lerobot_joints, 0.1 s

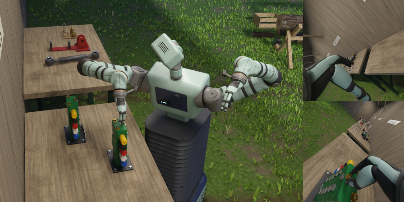R joints 117 69 -69 116 112 -84 71, 521 -84 232, 1 -1 -100, 85 52 0, 6, tips 14 26 105, 13 51 106, 6 38 58. L joints 81 136 -24 118 136 -73 49, 421 363 400, 33 0 -94, -94 0 -33, 81, tips 13 11 103, 20 -88 105, 5 -90 105. Torso joints 122. Base. Camera 1702 627 1157, -78 -37 -51, -45 89 4
{"right_j1.pos": 117.0, "right_j2.pos": 69.1, "right_j3.pos": -69.0, "right_j4.pos": 115.8, "right_j5.pos": 111.5, "right_j6.pos": -83.8, "right_j7.pos": 70.9, "right_grip.pos": 8, "right_thumb_x.pos": 14.0, "right_thumb_y.pos": 25.7, "right_thumb_z.pos": 104.6, "right_index_x.pos": 13.3, "right_index_y.pos": 50.7, "right_index_z.pos": 105.7, "right_middle_x.pos": 5.5, "right_middle_y.pos": 38.0, "right_middle_z.pos": 57.6, "left_j1.pos": 80.9, "left_j2.pos": 136.3, "left_j3.pos": -24.3, "left_j4.pos": 118.1, "left_j5.pos": 135.7, "left_j6.pos": -73.1, "left_j7.pos": 49.5, "left_grip.pos": 100, "left_thumb_x.pos": 12.8, "left_thumb_y.pos": 10.7, "left_thumb_z.pos": 103.2, "left_index_x.pos": 19.9, "left_index_y.pos": -87.7, "left_index_z.pos": 104.8, "left_middle_x.pos": 5.1, "left_middle_y.pos": -89.7, "left_middle_z.pos": 105.4, "t1.pos": 121.8, "forward.pos": 0.0, "left.pos": 0.0, "turn_left.pos": 0.0}

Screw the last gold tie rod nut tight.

{"right_j1.pos": 117.0, "right_j2.pos": 69.1, "right_j3.pos": -69.0, "right_j4.pos": 115.8, "right_j5.pos": 111.5, "right_j6.pos": -83.8, "right_j7.pos": 70.9, "right_grip.pos": 11, "right_thumb_x.pos": 9.9, "right_thumb_y.pos": 23.7, "right_thumb_z.pos": 104.6, "right_index_x.pos": 17.3, "right_index_y.pos": 52.7, "right_index_z.pos": 105.7, "right_middle_x.pos": 5.5, "right_middle_y.pos": 37.9, "right_middle_z.pos": 57.3, "left_j1.pos": 80.9, "left_j2.pos": 136.3, "left_j3.pos": -24.3, "left_j4.pos": 118.1, "left_j5.pos": 135.7, "left_j6.pos": -73.1, "left_j7.pos": 49.5, "left_grip.pos": 100, "left_thumb_x.pos": 13.1, "left_thumb_y.pos": 10.8, "left_thumb_z.pos": 103.2, "left_index_x.pos": 20.4, "left_index_y.pos": -89.4, "left_index_z.pos": 103.9, "left_middle_x.pos": 5.1, "left_middle_y.pos": -89.9, "left_middle_z.pos": 105.4, "t1.pos": 121.7, "forward.pos": 0.0, "left.pos": -0.1, "turn_left.pos": 0.0}
